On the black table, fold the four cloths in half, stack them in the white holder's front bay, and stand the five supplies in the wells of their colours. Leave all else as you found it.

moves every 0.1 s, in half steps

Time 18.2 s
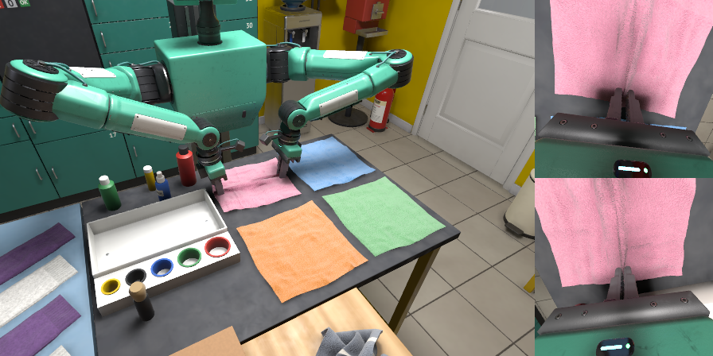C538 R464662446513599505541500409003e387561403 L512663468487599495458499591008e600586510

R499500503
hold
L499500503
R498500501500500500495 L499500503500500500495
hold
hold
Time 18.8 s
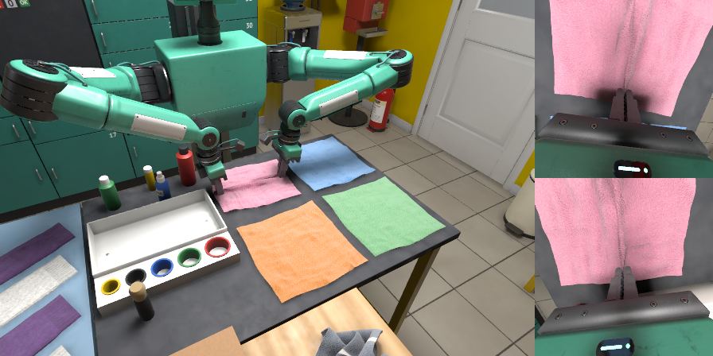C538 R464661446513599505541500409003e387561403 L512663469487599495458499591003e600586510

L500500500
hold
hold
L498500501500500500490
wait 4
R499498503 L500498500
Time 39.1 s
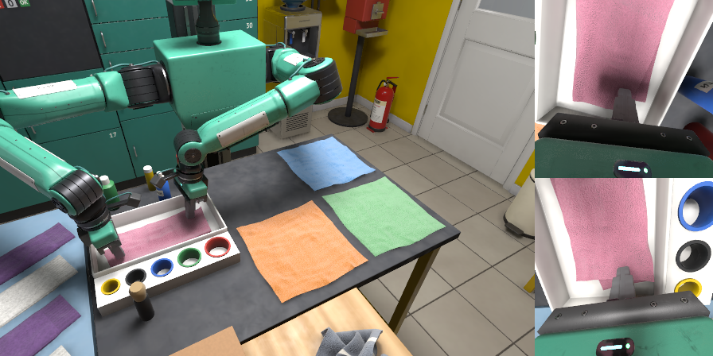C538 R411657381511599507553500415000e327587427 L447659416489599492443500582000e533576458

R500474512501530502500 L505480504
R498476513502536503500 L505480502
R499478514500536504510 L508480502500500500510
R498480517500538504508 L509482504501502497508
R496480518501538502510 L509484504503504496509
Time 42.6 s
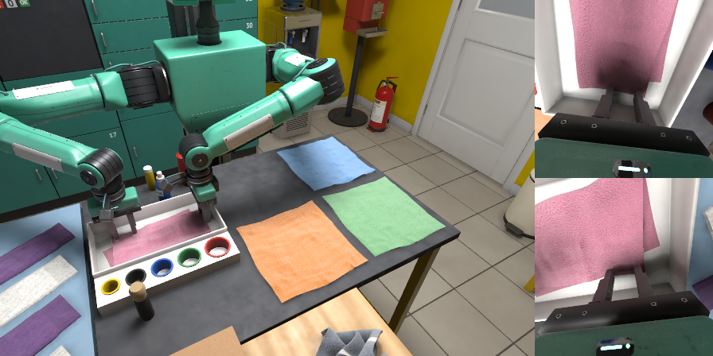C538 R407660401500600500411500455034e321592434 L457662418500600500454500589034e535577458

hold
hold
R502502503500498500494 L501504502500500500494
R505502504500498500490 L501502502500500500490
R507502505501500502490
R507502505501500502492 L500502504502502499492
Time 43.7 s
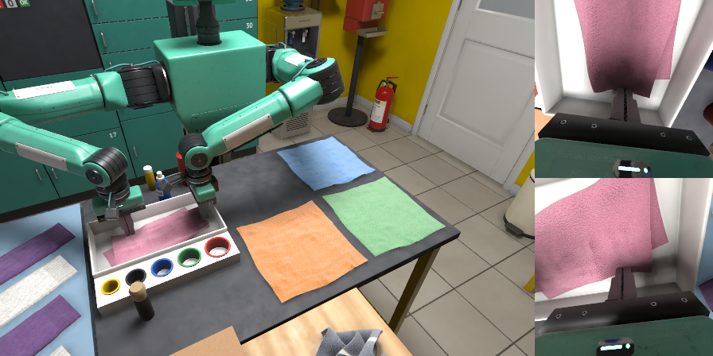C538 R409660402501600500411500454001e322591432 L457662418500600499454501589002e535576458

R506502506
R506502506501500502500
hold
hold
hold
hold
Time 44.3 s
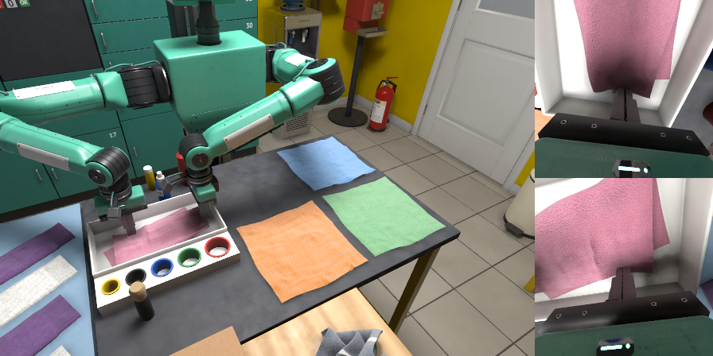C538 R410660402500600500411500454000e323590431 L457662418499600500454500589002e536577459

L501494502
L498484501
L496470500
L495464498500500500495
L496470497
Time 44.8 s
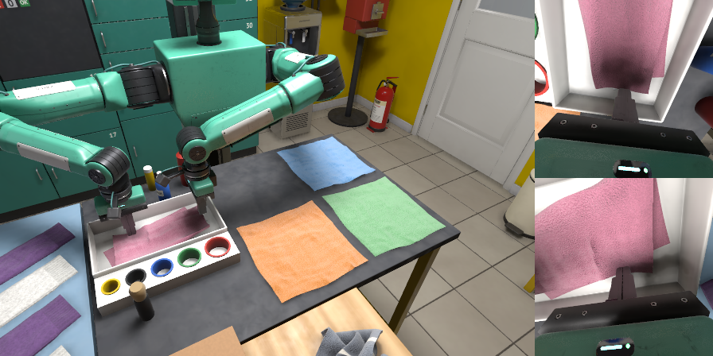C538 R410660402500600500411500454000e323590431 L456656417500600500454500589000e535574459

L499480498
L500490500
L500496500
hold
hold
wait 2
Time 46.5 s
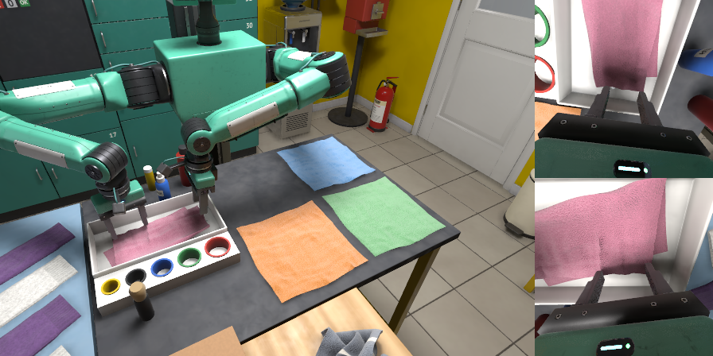C538 R411656401500600500420500440070e323590431 L455652418492600496454500589056e539573461

R501518502 L497498504497500506500
R499516503 L497500504497500506504
R499512503
R501508502 L498500501
L498500501498500501500
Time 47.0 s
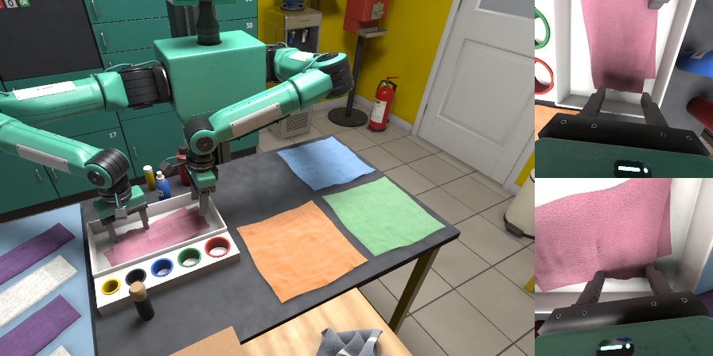C538 R411660401500600500420501440070e323591431 L454652418488599494454500589060e541574461

hold
hold
hold
R499502503498500501497
hold
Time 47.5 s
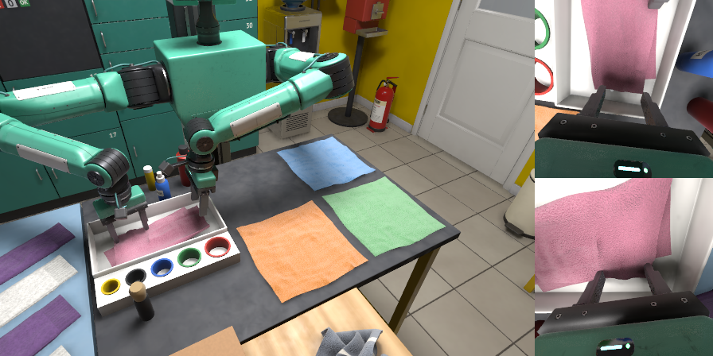C538 R411660401501600500420501440067e323591431 L454652418488599493454500589060e541574461

R502502503499500503497
hold
R499502503500500500497
R499502503500500500500
hold
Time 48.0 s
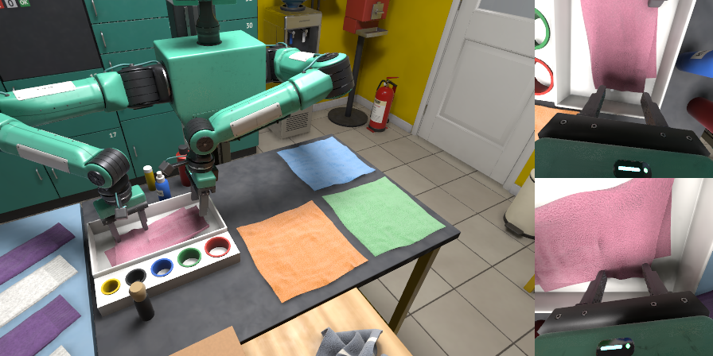C538 R411660401501600500420501440061e323591431 L454652418488599493454500589060e541574461

hold
R499502503499500503497
hold
R500502504
R500502504500500500496
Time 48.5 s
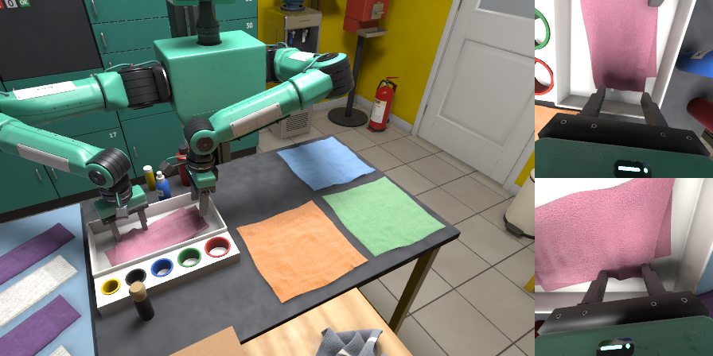C538 R411660401500600500420500440058e324591430 L454652418488599493454500589060e541574461

hold
hold
hold
R501502502499500503496
hold
R500502504
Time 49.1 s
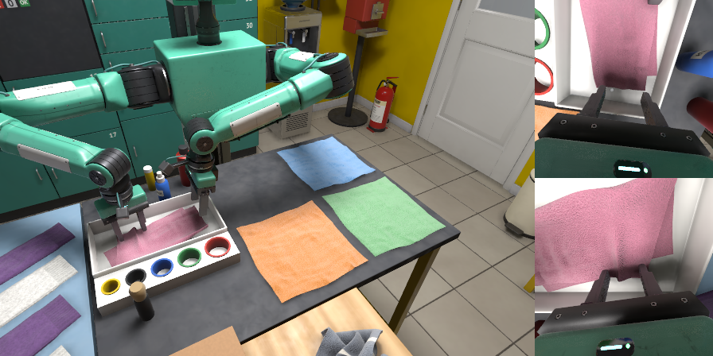C538 R411660401500600500420500440050e324590430 L454652418488599493454500589060e541574461

R500502504500500500496
hold
hold
hold
R501502502499500503496
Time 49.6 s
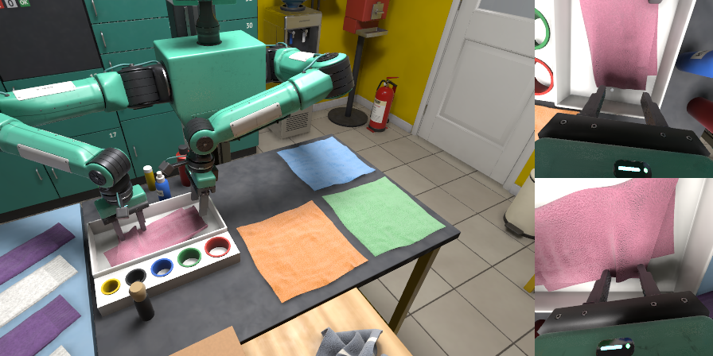C538 R412660402501600500420501440042e324591430 L454652418488599493454500589060e541574461

hold
R500502504
R500502504500500500496
hold
hold
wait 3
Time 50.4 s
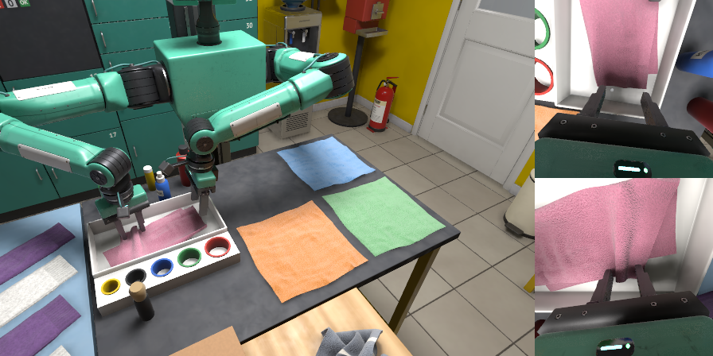C538 R412660402501600500420501439038e324590430 L454652418488599493454500589060e541574461

R499502503499500503496
R502502503
R502502503500500500500
hold
hold
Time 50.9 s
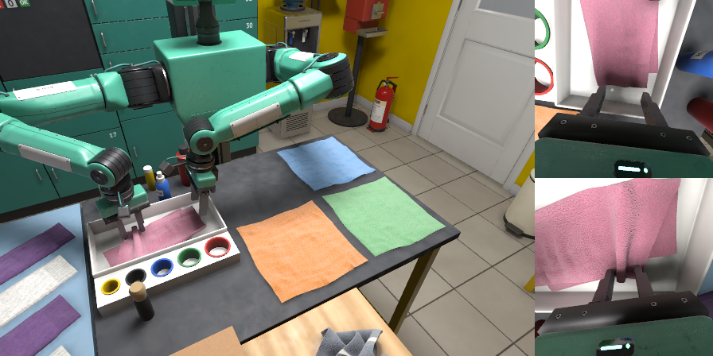C538 R412660402501600500420500439034e324590430 L454652418488599493454500589060e541574461

R499502503501500502496
hold
hold
R500502504498500501496
hold
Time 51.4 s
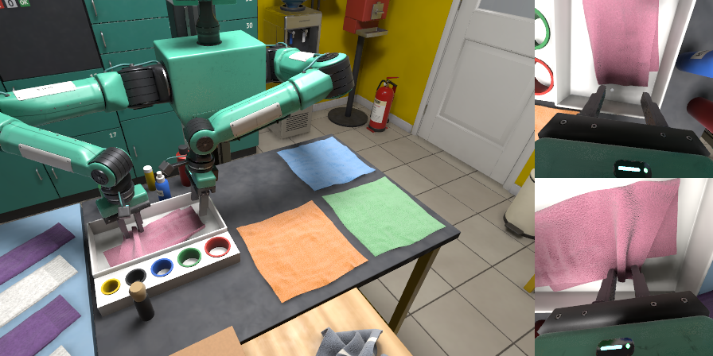C538 R412660402500600500420500439027e324590430 L454652418488599493454500589060e541574461

hold
hold
hold
hold
hold
hold
hold
hold
hold
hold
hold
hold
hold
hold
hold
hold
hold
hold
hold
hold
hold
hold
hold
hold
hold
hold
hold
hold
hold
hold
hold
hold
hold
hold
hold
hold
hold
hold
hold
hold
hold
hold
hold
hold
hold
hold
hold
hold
R500502504500500500496
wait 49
R502502503501500502496
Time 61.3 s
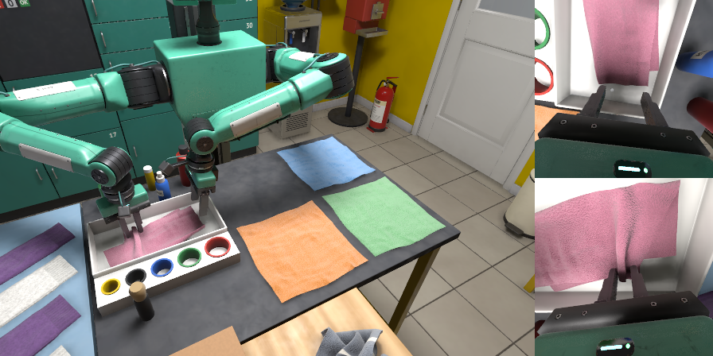C538 R412660402501600499420500439023e324590430 L454652418488599493454500589060e541574461

hold
R500502504501500502497
hold
hold
R499502503500500500497
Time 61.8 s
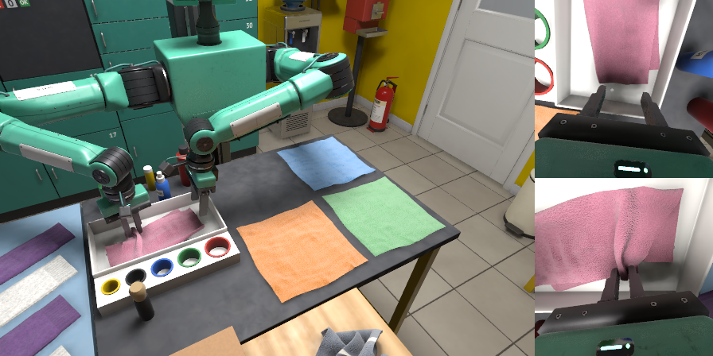C538 R412660402500600500420500439014e325590430 L454652418488599493454500589060e541574461

hold
R502502503500500500493
R503502505500500500493
R503502505500500500495
hold
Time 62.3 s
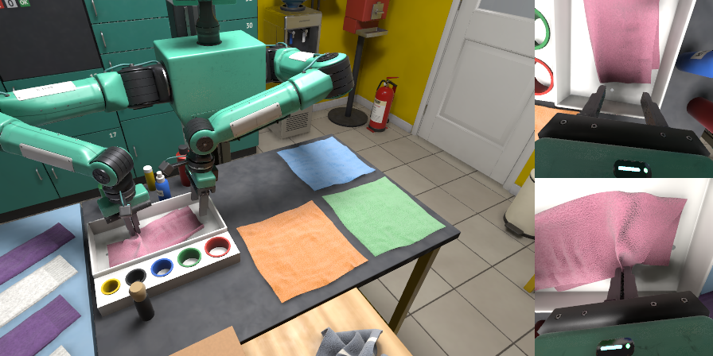C538 R413660402501600499420500439003e324590430 L454652418488599493454500589060e541574461

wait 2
R500500504
R500498504
R500496504
R502492503502500499500
R501490502505500493500 L497498504502500499500
R501488502511500487500 L495498503501498497500
R499490503514502483500 L489498504503494496500e476490495
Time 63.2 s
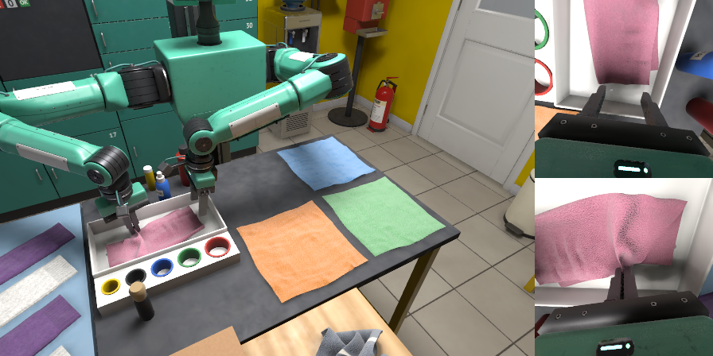C538 R413658403505600504421507440003e323591432 L453652418489599494453500588060e540574461

R501490502513500481500 L484498504503492494500e468490493
R501492502513500481500 L481500504504490491500
R501492502514500483500 L483506503506488490500
R501492502514500483500 L486512503506488490500
R503492501513500481500 L490518503506488490500
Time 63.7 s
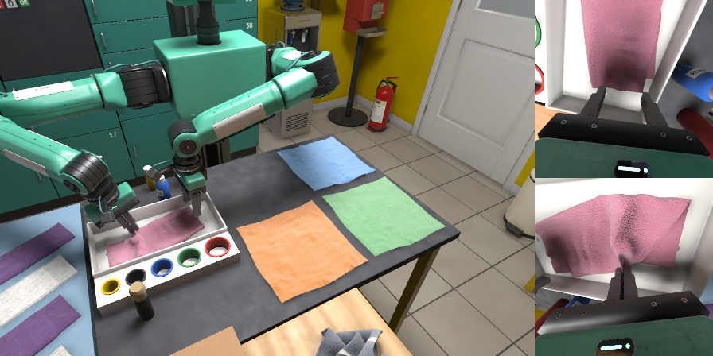C538 R413656402522596517423528442003e319593436 L449654418497600498445500583060e530572458

R501494502513500481500 L495522503
R501494502514500483500 L497526502502498499500
R502496503511500487500 L499526503
R502496503507500492500 L499522503
L499514503
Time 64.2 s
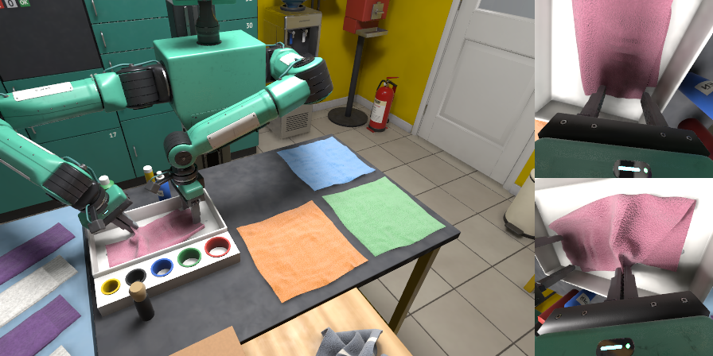C538 R413655402534590527428544445003e317595439 L448661418500600500442500581060e527576457

L501508502
L501504502
hold
hold
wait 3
R500500500
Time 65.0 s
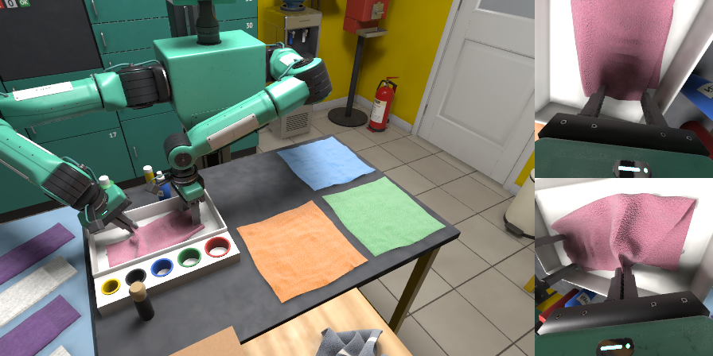C538 R413655402535590527428544446003e317595439 L448661418500600499442501581060e527576457

hold
R501498502
hold
L502504503500500500495
hold
L503502501503500501495
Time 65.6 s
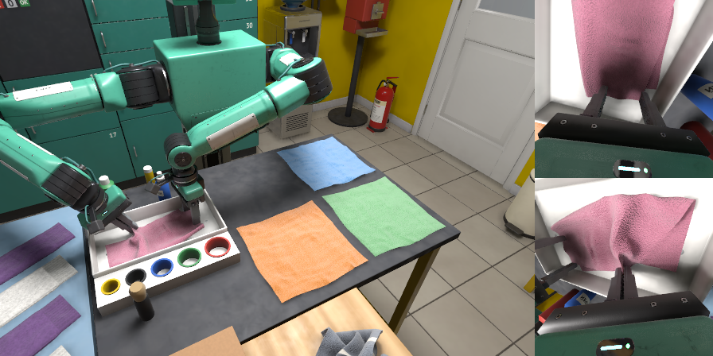C538 R413656402535590527428544446003e317595439 L448661418500600499442501581055e527576457

hold
L504502500500500500495
L503502498
L503502498500500500495
L504502500
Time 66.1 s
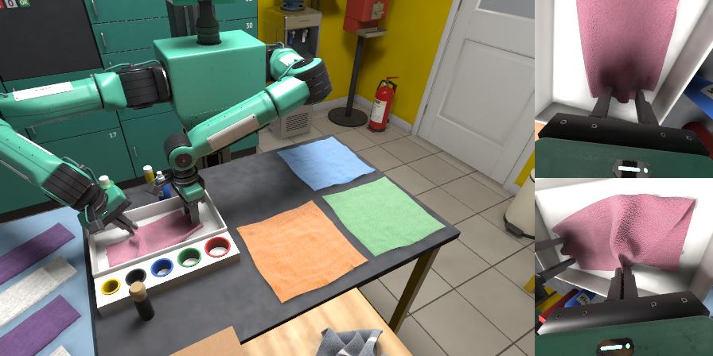C538 R413656402535590527428544446003e317595439 L448661417500600499442501581040e527576457

L504502500501500502495
L504502500
L504502500502500499496
L504502500
L503502498500500500495
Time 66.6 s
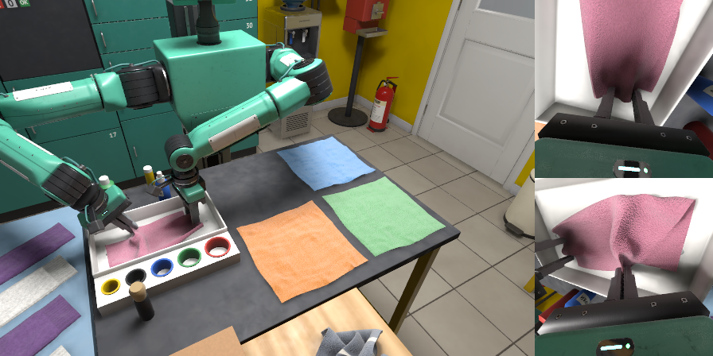C538 R413656402535590527428544446003e317595439 L449661416500600500442500581031e527576457

hold
L504502500500500500495
L504502500
L503502498500500500494
L505502497
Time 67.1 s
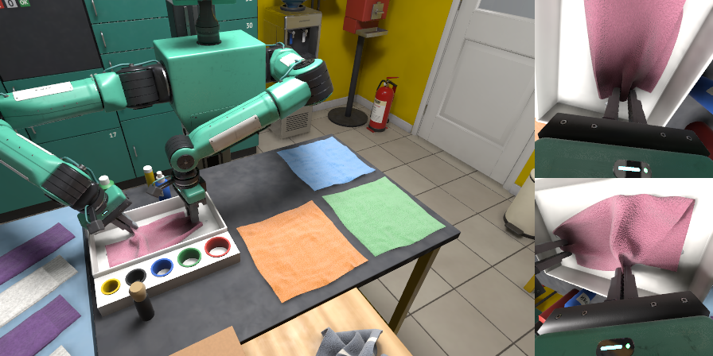C538 R413656402535590527428544446003e317595439 L450661415500600500442501581015e527577457

L505502497500500500493
L505502497500500500493
L503502498500500500495
L503502501500500500495
L504502503500500500495
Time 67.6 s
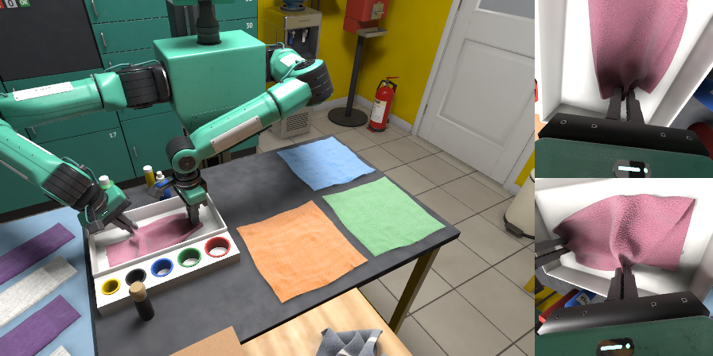C538 R413656402535590527428544446003e317595439 L450661414500600500442500581010e528577457

L504502503500500500495
L501502502
hold
hold
R501494502 L502498503500502500500
R501490502500502500500 L501494502
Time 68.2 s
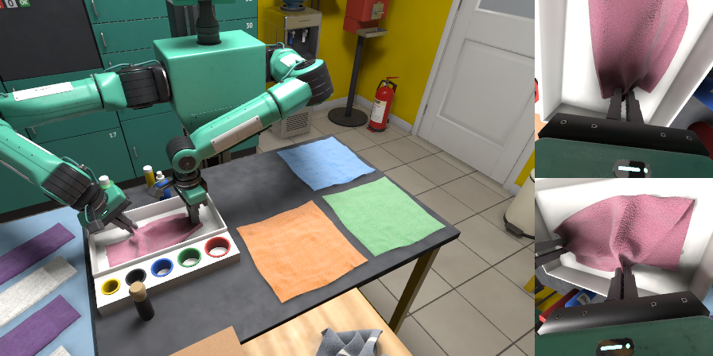C538 R413655402535590527428544446003e317595439 L450661414500600500442500582009e528577457

R503484501498504501500 L501488502499502503500
R503478501498504501500 L501478502499504503500
R503468498499504503500 L503468501497504504500
R503460498497506504500 L503462501497504504500
R505456497497506504500 L503458498497506504500
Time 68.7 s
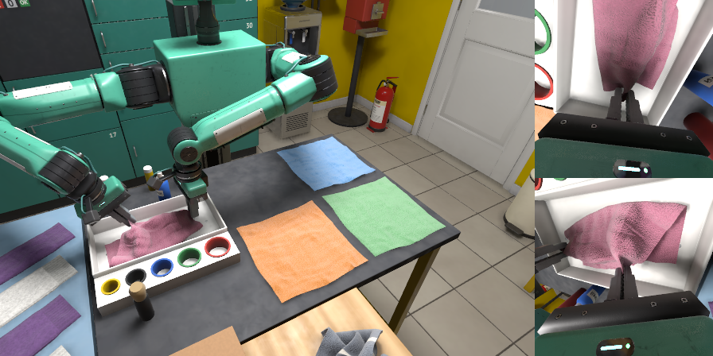C538 R414648401534591523425541448003e317594439 L451654414497600498445500584009e530574458

R506454494497508504500 L503454498497506504500
R507450492497508504500 L503454498497506504500
R509450492499506503500 L505454497497506504500
R509448492499506503500e512478489 L505452497497506504500
R509446488497508504500e509478488 L505450497497506504500
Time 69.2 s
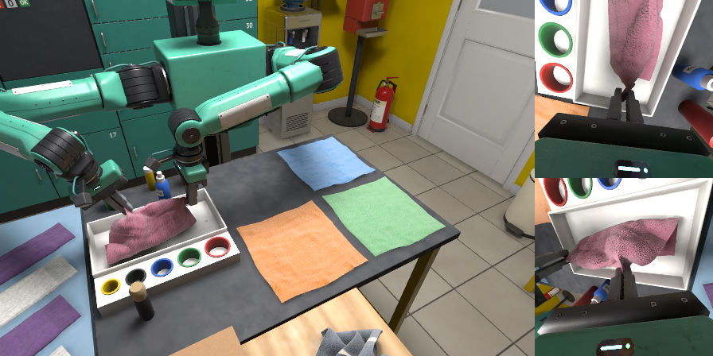C538 R415636399532592520421538453003e318591437 L451643412494600497449500586009e534569460

R509446488497508504500 L505450497497506504500
R510450490497506504500 L504452495497506504500
R508456491497506504500 L504460495
R507464492 L503468498498504501500
R504476495498502501500 L503478501
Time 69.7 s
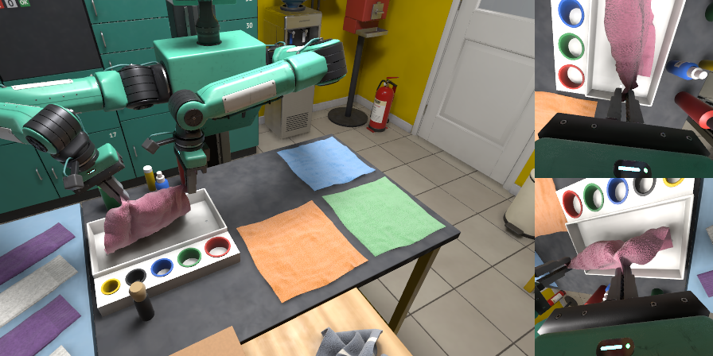C538 R417623395531594516417535456003e321587434 L452631411491600495454500589009e536565462

R503484498 L503486501
R503492501500502500500 L503492501
hold
hold
hold
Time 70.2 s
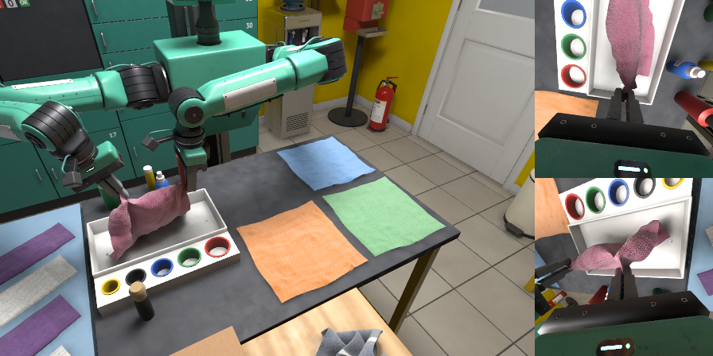C538 R418622395531594516416535457003e322586433 L453630410491600495454500589009e536564462

hold
hold
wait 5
R501492502 L501492502
R501484502 L501484502
R501474502 L501474502e496486505
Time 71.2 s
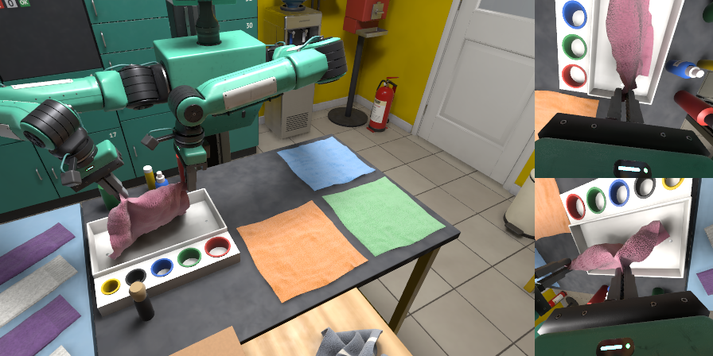C538 R418620395531594516416535457003e322586433 L453628410491599495454500589009e536564462

R501464502 L502466503
R503454501498500501500 L504454503
R504446500499500503500 L505444502499500503500
R506438499e516468488 L507438501
R509434500e518468487 L510434501
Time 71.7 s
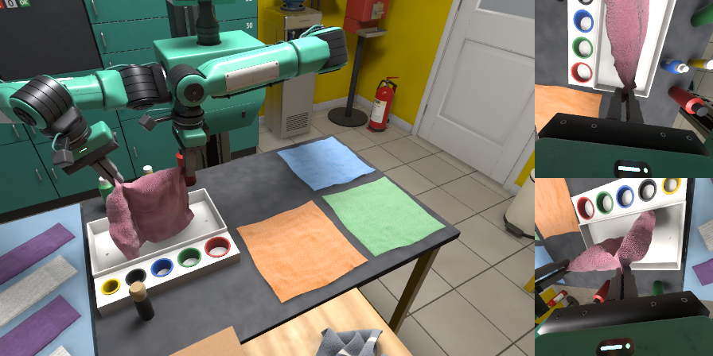C538 R418608394530594516416533457003e325581431 L454616410490599495454500589009e536558465

R512432500498500501500e522468486 L514430504
R517434502 L516430505
R524436505499500503500 L523436508
R529440507497500504500 L529440511498502501500
R535448510 L536448512
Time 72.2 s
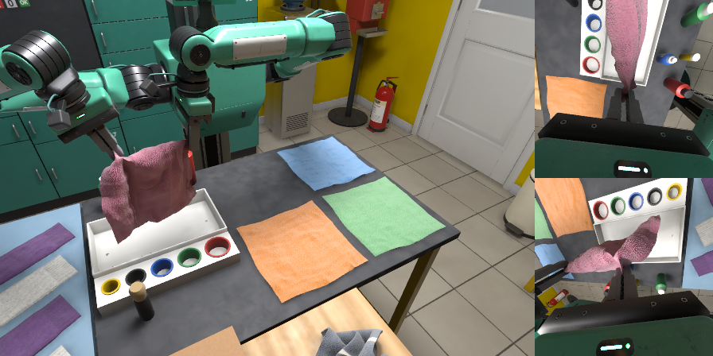C538 R423590394528595514416531456003e331572427 L459598411490599494454500589009e539551469

R539458512499500503500 L541456516
R544464517 L548462519499500503500
R549472518498500501500 L551470522
R556476521498500501500 L557476523
R559482524499500503500e541464484 L560482526e549492530
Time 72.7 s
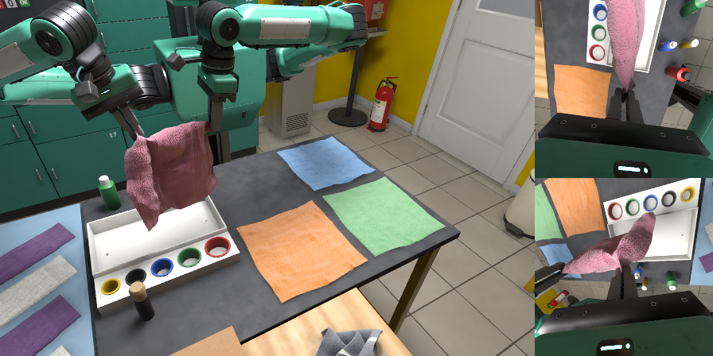C538 R436582398526596513415529456003e341563422 L472589415488599494454500589009e551548476

R563488526e544464484 L567486529
R567490529498502501500e547466485 L569488532500500500500
R570494530497502502500 L570494531
R572498530 L573498532
R572502530499500503500 L571502533498500501500
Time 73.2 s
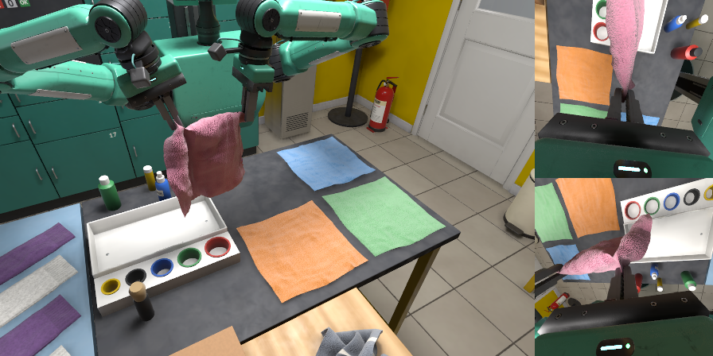C538 R454580405524596512414527456003e354554418 L491587423488599494454500589009e567548486

R571502533 L571504533
R571504533498500501500e558472488 L571506533
R571508533498500501500e563470490 L571506533501500502500
R566508532499500503500 L569508532
R563510531 L565510530
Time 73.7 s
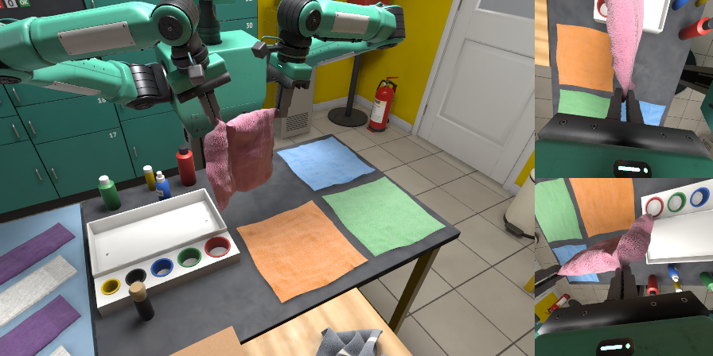C538 R474582414522597511414524456003e370546415 L510589432486599493454500589009e582553499

R560510528498500501500 L559512527e538516543
R553510525 L553512525498500501500
R545510523498500501500 L545510523
R536510519 L536508519
R526510513499500503500 L527508515
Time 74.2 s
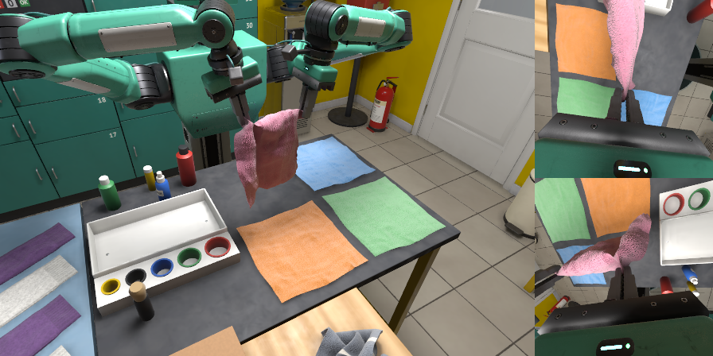C538 R488586420520597510413523455003e384543413 L524592438485599492454500589009e591558510

R518508511 L518508511
R509506508498502501500 L511506508
R506504506 L507504505498500501500
R502504503498500501500 L502504503
R501504502
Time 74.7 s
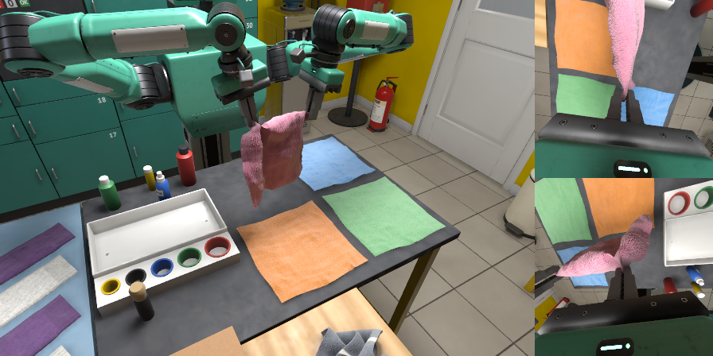C538 R491588421519598509413521456003e388542413 L527594439485599492454500589009e594560513

L499500503
L499500503
hold
hold
hold
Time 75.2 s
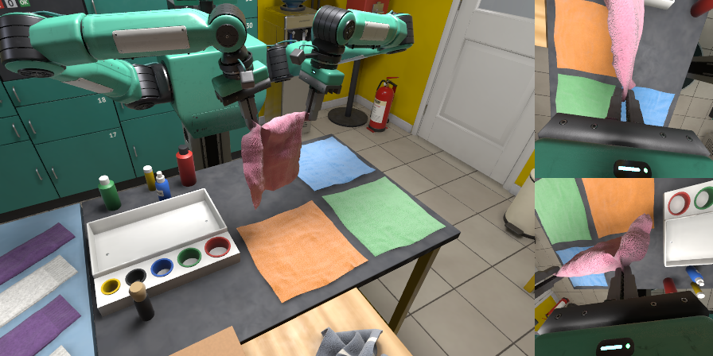C538 R491588421519598509413521456003e388543413 L528595439485599492454500589009e594560513

hold
hold
R497498502 L498498501
hold
hold
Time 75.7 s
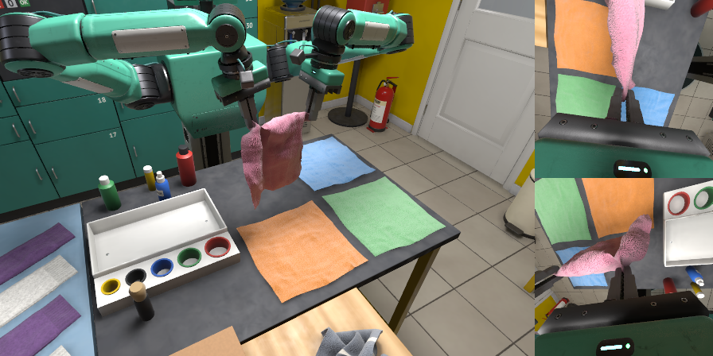C538 R491588421519598509413521456003e387543413 L528595439485599492454500589009e594560513

hold
hold
hold
hold
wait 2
R497500504 L496500505
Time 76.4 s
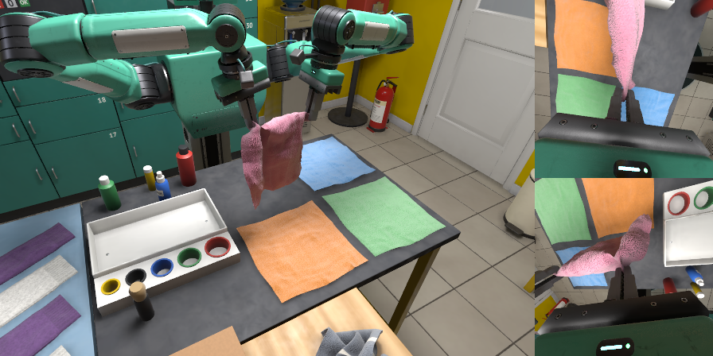C538 R491588421519598509413521456003e387543413 L527595439485599492454500589009e594560513

R495502507 L495500507
R492504514 L493502513
R490506519e497494504 L492504518
R489508525499500503500 L489508522
R486512528 L487512526
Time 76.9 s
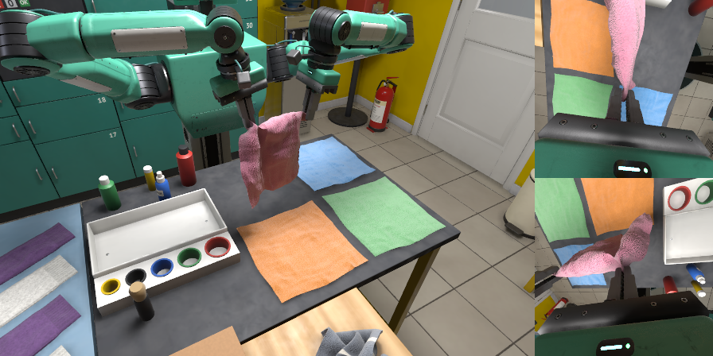C538 R489590425518598509413520456003e386541414 L526596443485599492454500589009e595561514

R482520533 L484518529
R481524536 L482522533
R479530537 L482528533501500502500
R481536536501500502500 L484534532503500501500e508510509
R482544538503500505500 L485542531505500502500e506510506
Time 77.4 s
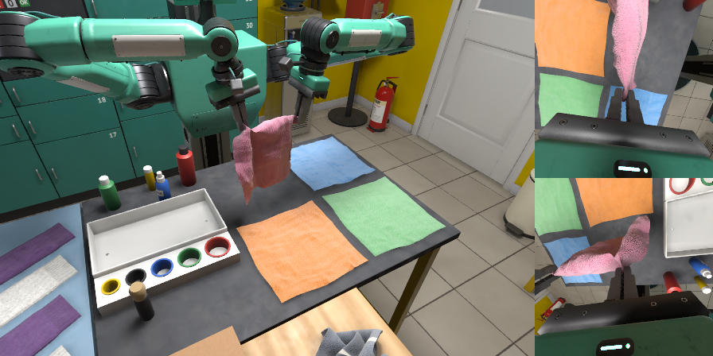C538 R484598434517598509413520456003e383543414 L521604451484599493454499589009e597563517

R483548535505500504500 L484544529506500503500
R485552534506500503500 L484548529507500505500
R485550534507500505500 L484546529507500505500
R483548535508500507500e509510492 L484544529509500504500
R482546538508500507500 L484542532510500506500
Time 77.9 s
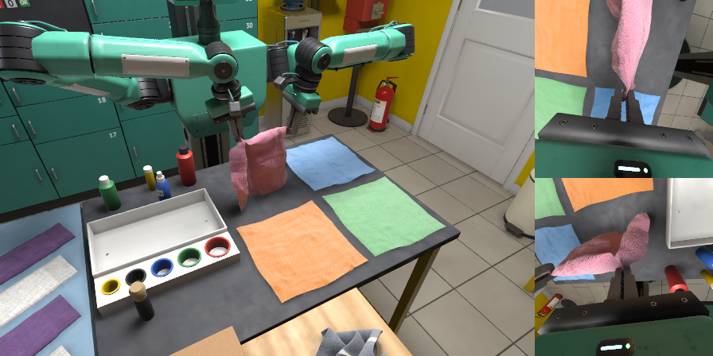C538 R480612443513598515412518457003e384546411 L517616459481598500454491588009e599568517

R482546538508500507500 L484542532510500506500
R481546536510500506500 L484542532510500506500
R481548536510500506500 L483544530509502504500
R481548536507500505500 L483544530508500502500
R482546538506500506500 L485544531506500503500e504518500
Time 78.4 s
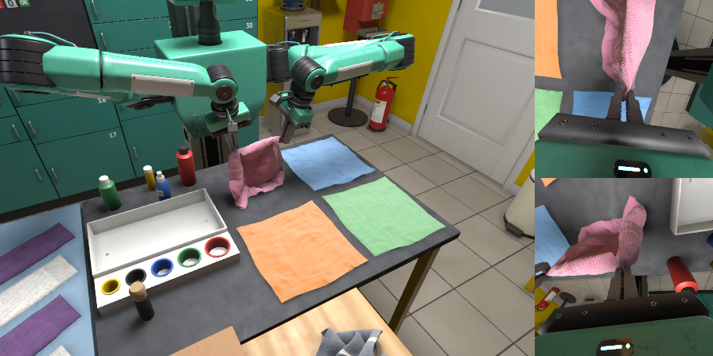C538 R475625453507597523411517458003e386551408 L513629467477597509455481587008e601575516

R482546538506500506500 L485544531506500503500
R481546536505500504500 L484544529506500503500
R481546536505500504500 L483544528
R483548535504498503500 L486544528501500502500
R482548538e524510493 L486546528501500502500
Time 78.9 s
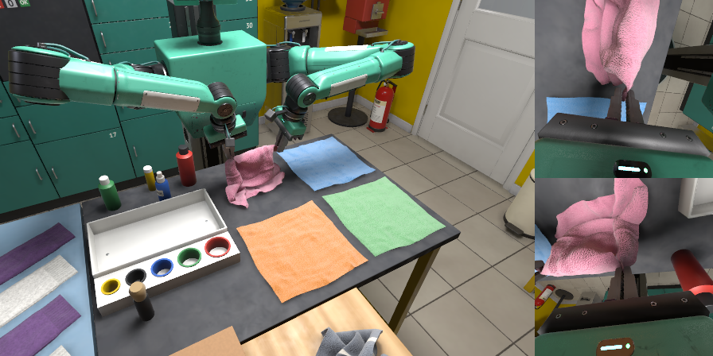C538 R471639462503596528410515458003e392555405 L509641475474596513455476586008e602581516

R483546535501500502500 L486546528
R484544532 L485544527
R485544531498500501500 L486540524
R486538528 L487536521e498514492
R488532523 L490532519
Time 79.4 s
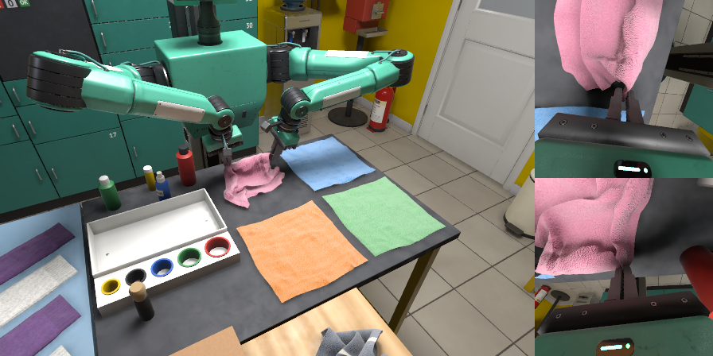C538 R467650470502596528410514458003e400557404 L506653481473595513455476586008e602587514

R488526520 L491526517
R491522517 L493520513
R493518513 L494516510
R494512510 L495510507
R496506505498500501500 L496504505
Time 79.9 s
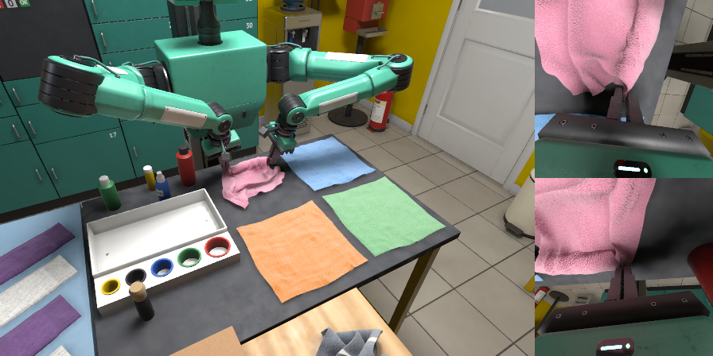C538 R465657475502596528410514458003e405559404 L504659484473595513455476586008e602590513

L497500504
hold
hold
hold
L498500501500500500518
hold
